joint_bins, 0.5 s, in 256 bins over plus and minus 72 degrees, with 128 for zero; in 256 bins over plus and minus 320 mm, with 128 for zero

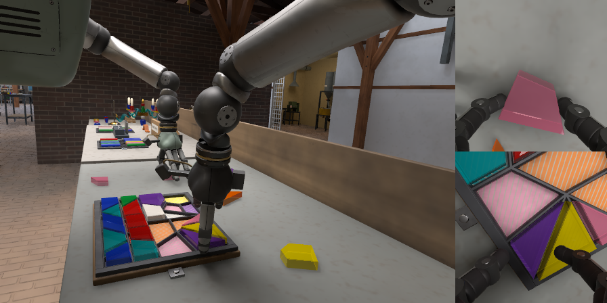R joints 78 44 -108 135 -65 -27 115, 317 -128 43, 4 17 -98, 52 84 17, 48, tips 0 -33 144, 23 95 136, 0 33 146, -23 96 135. L joints 87 65 -115 106 -61 -7 48, 442 367 20, 1 -5 -100, -16 99 -5, 52, tips 0 37 145, 23 -89 140, 0 -33 146, -23 -88 140. Torso joints 848. Base. Camera 69 -568 298, 54 82 -19, 84 -54 5

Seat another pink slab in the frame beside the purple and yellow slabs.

132 128 130 132 124 131 133 97 128 128 128 128 129 127 128 128 128 128 130 127 132 130 130 132 122 129 130 77 128 128 128 128 132 130 128 128 128 128 130 129 128 128 128 128
